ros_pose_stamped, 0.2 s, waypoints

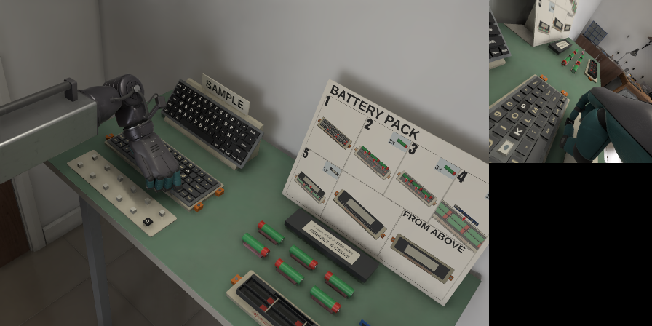R 738 -25 17, 3 1 -100, -5 -100 -1, 0, tips 18 35 104, 19 59 104, 7 33 77, -8 29 69, -17 31 61. Base. Camera 216 -596 811, 61 42 -67, 66 -75 12
pose: {position: {x: 0.7377, y: -0.0252, z: 0.0172}, orientation: {x: -1.000, y: 0.024, z: -0.013, w: 0.004}}
gripper: {position: 0.0000}
thumb: {thumb_x: 0.0179, thumb_y: 0.0351, thumb_z: 0.1042}
index: {index_x: 0.0190, index_y: 0.0594, index_z: 0.1041}
middle: {middle_x: 0.0068, middle_y: 0.0327, middle_z: 0.0766}
ring: {ring_x: -0.0080, ring_y: 0.0289, ring_z: 0.0690}
little: {little_x: -0.0169, little_y: 0.0306, little_z: 0.0610}
base: {forward: 0.0000, left: 0.0000, turn_left: 0.000}

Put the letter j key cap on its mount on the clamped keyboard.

pose: {position: {x: 0.7681, y: 0.0041, z: 0.0154}, orientation: {x: -0.999, y: 0.024, z: -0.024, w: 0.005}}
thumb: {thumb_x: 0.0176, thumb_y: 0.0362, thumb_z: 0.1021}
index: {index_x: 0.0188, index_y: 0.0556, index_z: 0.1022}
middle: {middle_x: 0.0067, middle_y: 0.0327, middle_z: 0.0765}
ring: {ring_x: -0.0081, ring_y: 0.0288, ring_z: 0.0676}
little: {little_x: -0.0163, little_y: 0.0308, little_z: 0.0616}
base: {forward: -0.0001, left: 0.0000, turn_left: 0.000}
